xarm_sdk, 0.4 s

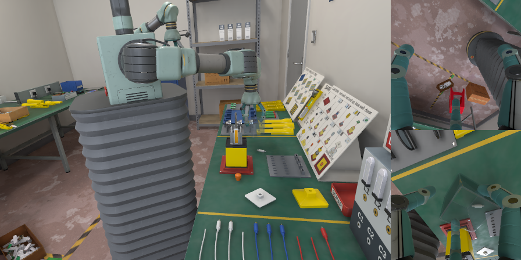R 565 69 120, 0 0 -100, 19 -98 0, 81, tips 0 -46 147, 43 24 147, -43 24 147. L 304 451 432, 0 0 -100, 50 -87 0, 142, tips 0 82 147, 71 -41 147, -71 -41 147. Base. Camera -35 -910 532, 28 89 -37, 94 -33 -8
right.set_servo_cartesian([565.4, 69.3, 120.1, 179.8, -0.2, 10.7])
right.set_gripper_position(484)
right.move_thumb(0.0, -46.2, 146.7)
right.move_index(43.3, 24.2, 146.9)
right.move_middle(-43.3, 24.1, 146.9)
left.set_servo_cartesian([304.3, 450.7, 432.4, 179.9, -0.1, 30.0])
left.set_gripper_position(850)
left.move_thumb(0.0, 82.0, 146.6)
left.move_index(71.1, -41.0, 146.5)
left.move_middle(-71.1, -41.0, 146.5)
base.move(0.0, 0.0, 0.0)

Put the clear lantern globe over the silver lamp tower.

right.set_servo_cartesian([526.6, 33.5, 235.8, 180.0, 0.2, 0.3])
right.set_gripper_position(395)
right.move_thumb(0.0, -45.6, 147.0)
right.move_index(22.3, 20.1, 143.8)
right.move_middle(-22.1, 19.9, 143.8)
left.set_servo_cartesian([303.9, 450.7, 432.4, 179.9, -0.2, 30.0])
base.move(0.1, 0.1, 0.0)
